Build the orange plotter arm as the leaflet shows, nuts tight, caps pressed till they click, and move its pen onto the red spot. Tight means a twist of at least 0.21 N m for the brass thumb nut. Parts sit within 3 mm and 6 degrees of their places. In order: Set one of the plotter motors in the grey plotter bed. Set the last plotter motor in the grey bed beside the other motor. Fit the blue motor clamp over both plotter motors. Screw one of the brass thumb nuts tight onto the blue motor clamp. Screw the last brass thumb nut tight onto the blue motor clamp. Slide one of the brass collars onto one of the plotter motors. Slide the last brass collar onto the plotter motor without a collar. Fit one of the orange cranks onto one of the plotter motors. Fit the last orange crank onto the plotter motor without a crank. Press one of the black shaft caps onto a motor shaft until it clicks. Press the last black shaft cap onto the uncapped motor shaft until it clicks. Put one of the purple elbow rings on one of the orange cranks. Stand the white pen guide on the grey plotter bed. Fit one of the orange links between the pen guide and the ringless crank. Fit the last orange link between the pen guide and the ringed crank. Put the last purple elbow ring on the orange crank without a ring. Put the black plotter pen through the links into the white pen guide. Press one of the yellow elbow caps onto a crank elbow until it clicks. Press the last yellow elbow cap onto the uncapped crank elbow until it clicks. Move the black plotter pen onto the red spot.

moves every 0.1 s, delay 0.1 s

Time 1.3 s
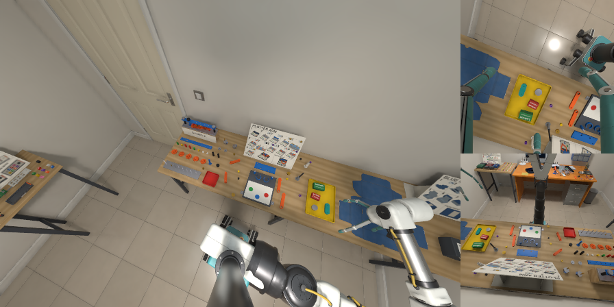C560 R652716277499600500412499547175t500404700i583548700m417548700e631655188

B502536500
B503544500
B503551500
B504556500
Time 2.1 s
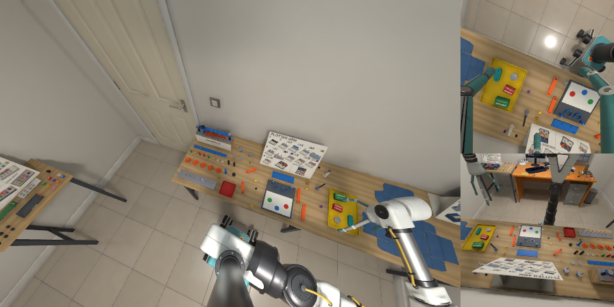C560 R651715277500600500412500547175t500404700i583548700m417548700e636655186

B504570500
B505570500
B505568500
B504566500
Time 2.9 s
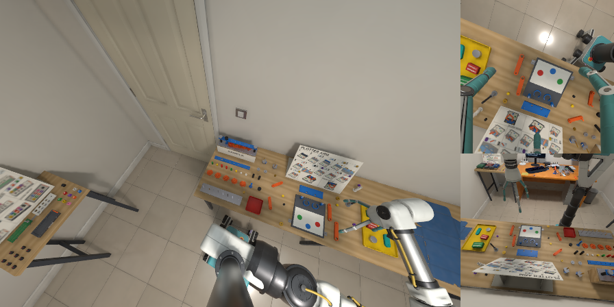C560 R654715275500600500412500547175t500404700i583548700m417548700e636655186

B503536500
B502527500
B501518500
B500509500
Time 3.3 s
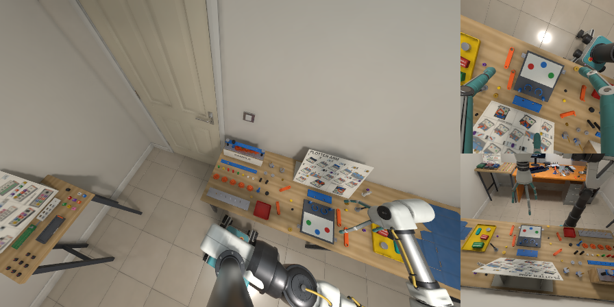C560 R655715274500600500412500547175t500404700i583548700m417548700e638655184

hold
hold
hold
hold
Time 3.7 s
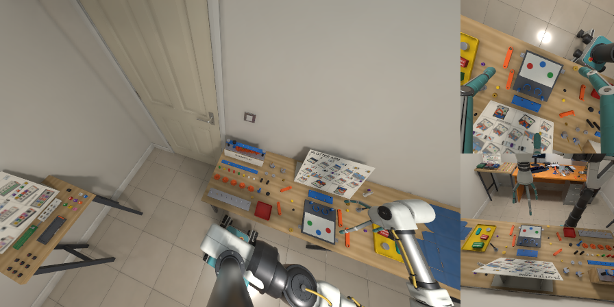C560 R655715275500600500412500547175t500404700i583548700m417548700e635655186

hold
hold
hold
hold
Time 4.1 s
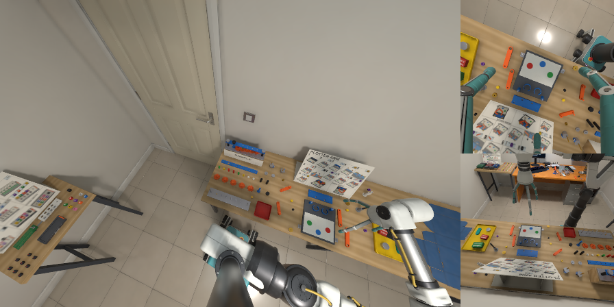C560 R653715276500600500412500547175t500404700i583548700m417548700e634655187

hold
R497498501
R493494510500502500500t500506500i495497500m505497500
R487492522500505500500t500512500i490494500m510494500
R480497539500509500500t500512500i490494500m510494500
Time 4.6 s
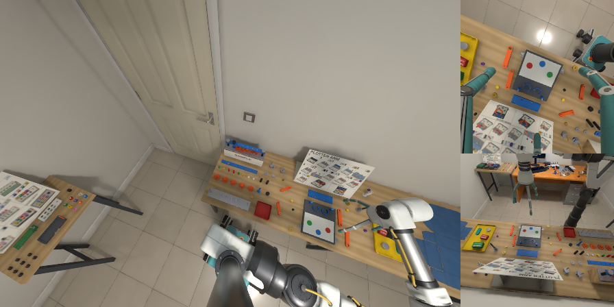C560 R653714276500600500412500547175t500405700i582547700m418547700e635655187

R473507553500512500500t500511500i491495500m509495500
R467519564500515500500t500511500i490495500m510495500
R464527570500516500500t500511500i490495500m510495500
R462531573500517500500t500511500i491495500m509495500
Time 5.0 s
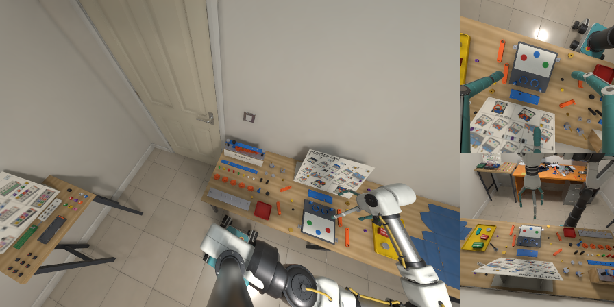C560 R646716291500600500418500557145t500422700i568539700m432539700e639657201

R461533575500517499500t500511500i491494500m509494500e505515570
R461534575501517499500t500511500i491494500m509494500e500516573
R461534575501516499500t500511500i490494500m510494500e495517573
R461534575501516500500t500511500i490495500m510495500e490519572
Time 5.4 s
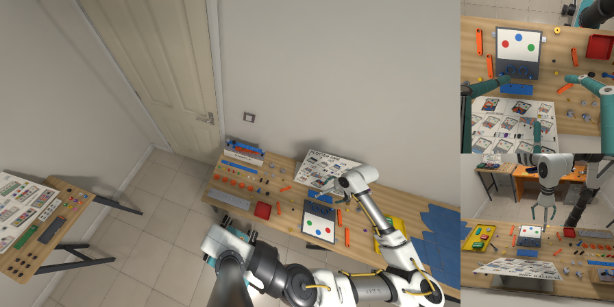C560 R634727315500600499430501572116t500437700i556532700m444532700e641662225

R461534575501517500500t500511500i490494500m510495500e484520574
R461534575501517500500t500512500i490494500m510494500e479520573
R461534575501517499500t500512500i490494500m510494500e473520572
R461535574501516499500t500512500i490494500m510494500e467521572
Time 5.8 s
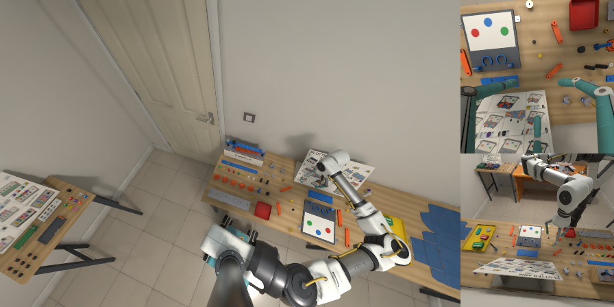C560 R622738339499600499445501584087t500452700i543525700m457525700e637668249

R462536573502516499500t500505500i490495500m510494500e462521569
R464543569502517499500t500505500i495498500m505497500e457523566
R468551562502517499500
R474556549501517499500t500509498i493495498m507496498
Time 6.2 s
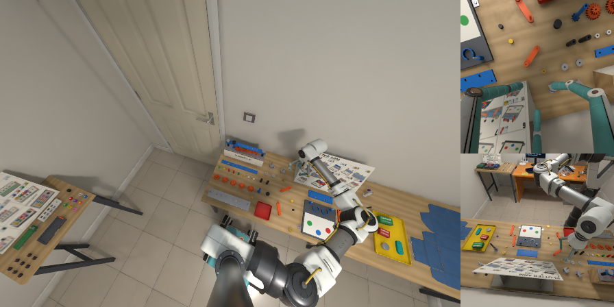C560 R611751363500600499461501592062t500462700i532519700m468518700e625674273

R481556536501516499500t500501500i499499500m501499500
R488549522501514499500
R493540513502511499500
R496524506
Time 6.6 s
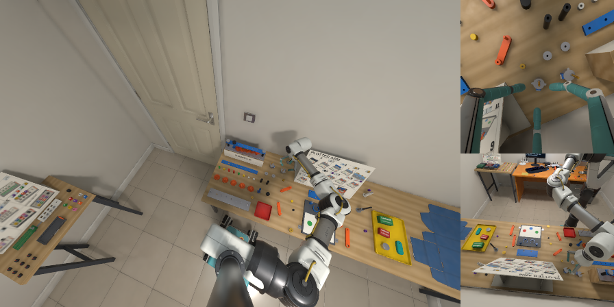C560 R604770377500600499481501598057t500465700i530518700m470517700e610685287

R498512502
hold
R498500499500500500500
hold
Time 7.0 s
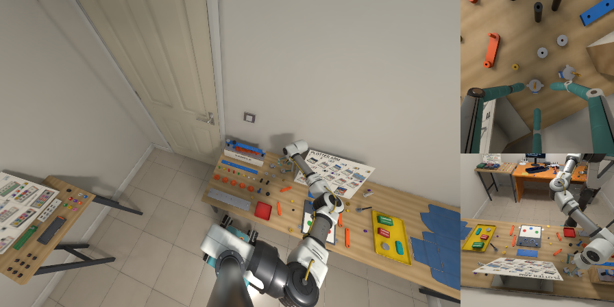C560 R603775378500600500485500599058t500465700i531518700m470517700e609686287

hold
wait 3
R497498499
R497497499
hold
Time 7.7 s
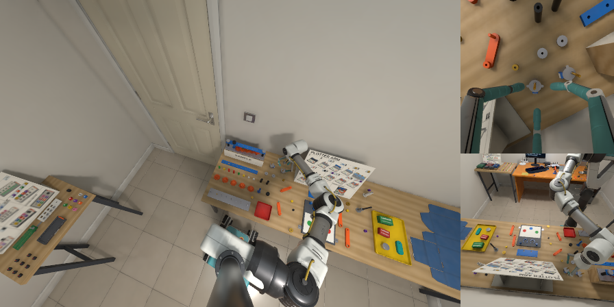C560 R603775378500600500484500599058t500465700i531518700m470517700e609686287

hold
hold
R504505501
R509512501500499500500
R509524501
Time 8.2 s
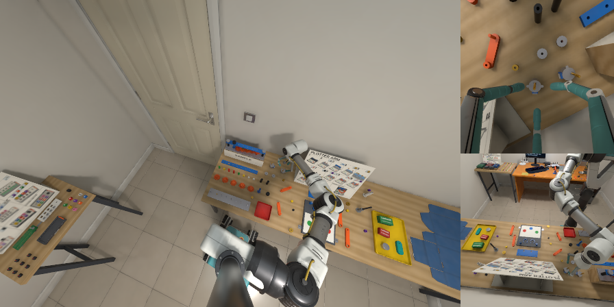C560 R604776378500600500484500599058t500465700i531518700m470517700e608687288

R506533500e488512505
R502537499e485514507
R500536500
R499530500
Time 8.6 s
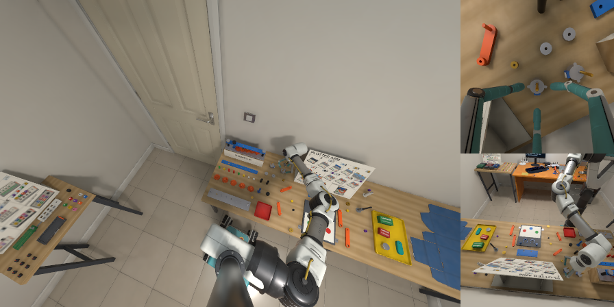C560 R606784379500600499484501599058t500465700i531518700m469517700e605690289

R499524499
R499513499
hold
R499501499
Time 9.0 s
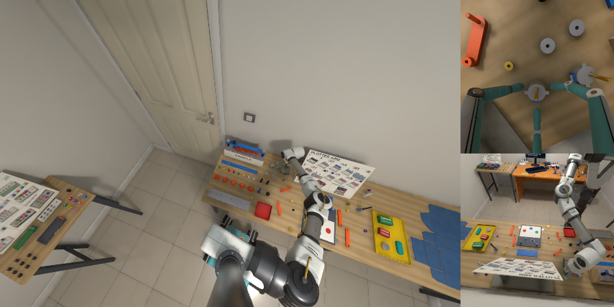C560 R606794378500600499484501599058t500465700i531518700m469517700e601694290

hold
hold
hold
Rt500506500i495497500m505497500
hold
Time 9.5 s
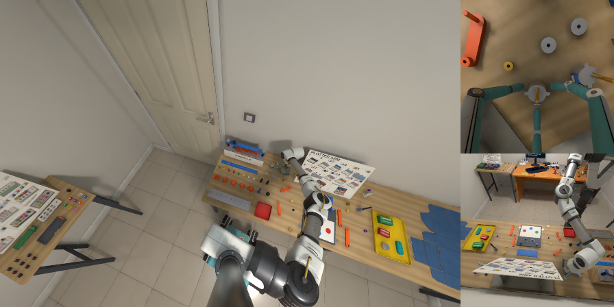C560 R606794379500600500484500599058t500465700i531518700m470517700e601694290

Rt500506500i495497500m505497500
Rt500506500i495497500m505497500
Rt500506500i495497500m505497500
Rt500506500i495497500m505497500
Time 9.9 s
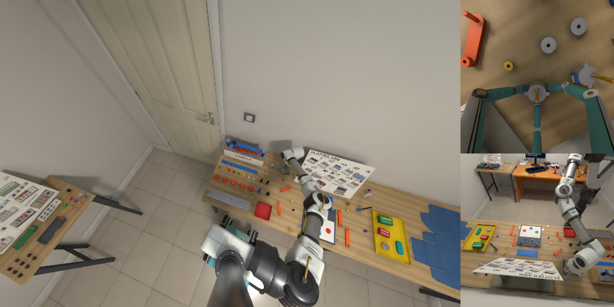C560 R606794379500600500484500599043t500473700i525514700m476514700e601694290

Rt500501500i495497500m505497500
Rt500505498i494496498m506497498
Rt500513495i484491494m516491494
Rt500522493i475486490m525486490
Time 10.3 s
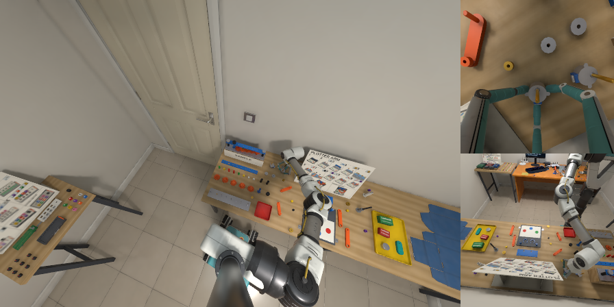C560 R606794379500600500484500599036t500476700i522512700m479512700e601694290

Rt500522493i473484489m526485489
Rt500520494
Rt500513496i482487493m518489493
Rm517489494
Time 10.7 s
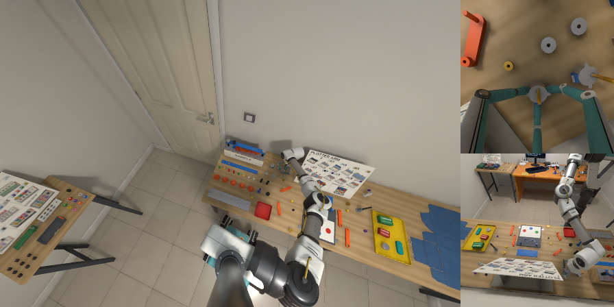C560 R606794379500600500484500599034t500478699i521513699m480512699e601694290

hold
Ri481488493
R498496499
R499486498
R501473496501498500500
R506458490501496500500
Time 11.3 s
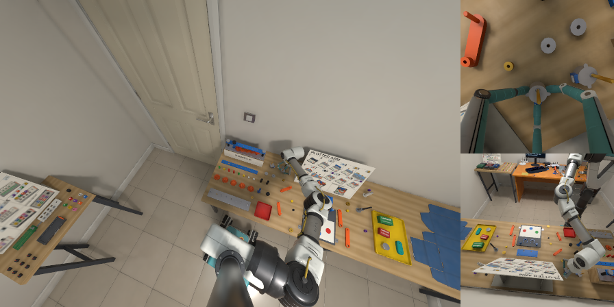C560 R606793378500600500484500599034t500477699i521512699m480512699e602694290

R512448482500493500500
R524448468500491500500t500516496i479486492m520488493e544476467
R534455454500490500500t500518495i476485491m523486492e549477456
R544471441499489500500t500520494i474483489m525485490e549482444
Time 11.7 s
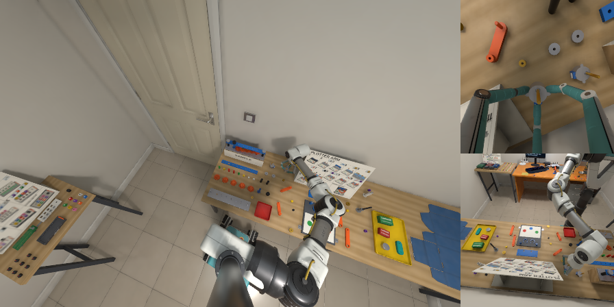C560 R611777372500600501476499597034t500478699i521512699m480512699e617686278

R548484435499489501500e544487439
R550495432499489501500e538491436
R551499431499489500500e532493436
R551501431500488500500e528492436
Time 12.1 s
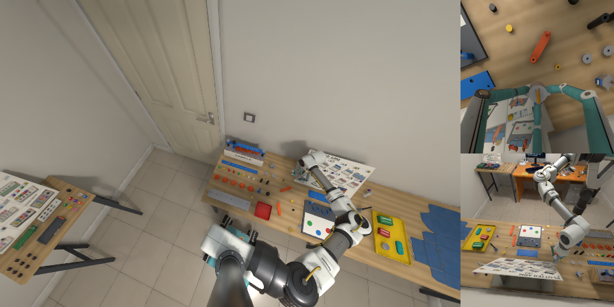C560 R625772355500600501466499594034t500478699i521512699m480511699e628682263

R551501431500488500500e523491437
R552500431500489500500e519489438
R551501431499489500500e515488441
R551502432499489500500e511488444
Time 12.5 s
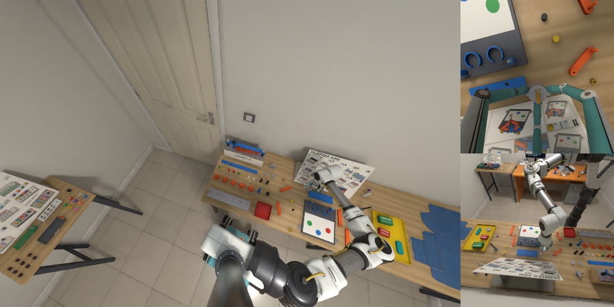C560 R644773330500600501452499588034t500478699i521512699m480511699e637679238

R549504434499489500500e508488449
R545508440500489500500
R538513448500489500500
R529516460500491500500
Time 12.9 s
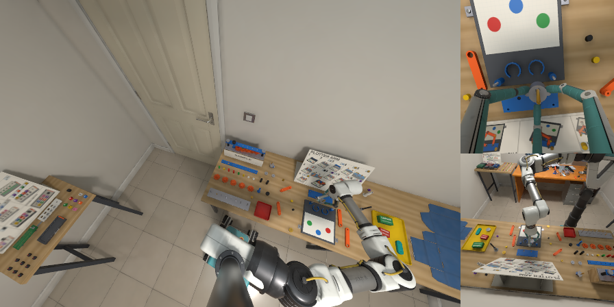C560 R658775312500600501443499582034t500478699i521512699m480511699e639675225

R520516472499493500500
R511511484499496499500
hold
R500501497500499499500
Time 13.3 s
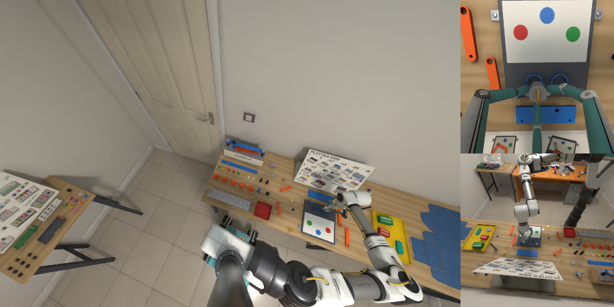C560 R666780302499600500436500577034t500478699i521512699m480511699e639675219

hold
hold
hold
R500507499501501501500
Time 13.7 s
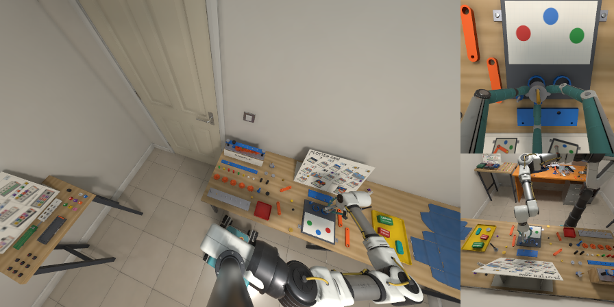C560 R667781301500600500435500576034t500478699i521512699m480511699e639675219

R501515499501502502500
R501520498
R501519499500502501500
R500512499
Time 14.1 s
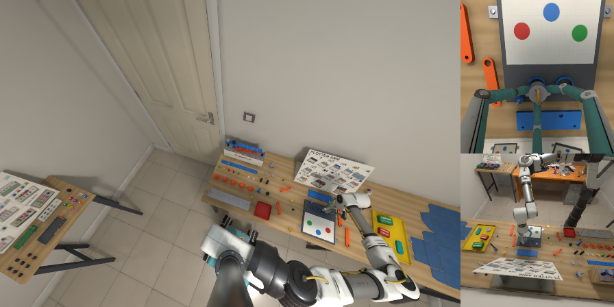C560 R667786301498600501436498577034t500478699i521512699m480511699e639677220

R499505499i474482489
hold
hold
hold
hold
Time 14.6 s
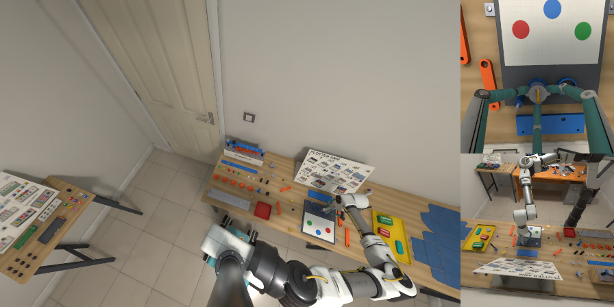C560 R668789301498600501437498578034t500478699i521512699m480511699e638679221

R499500499
R499502499
R498504499
R498504500
R498504500
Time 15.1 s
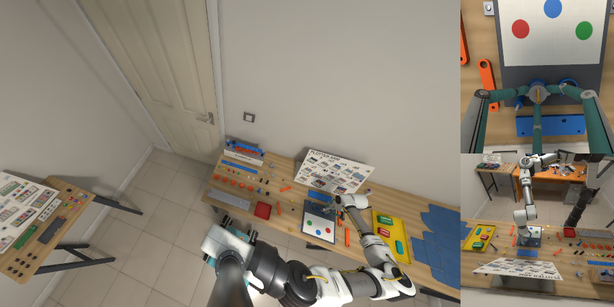C560 R668790301498600501437498578034t500478699i521512699m480511699e638679221

R499504500
R499504499
R499504499
hold
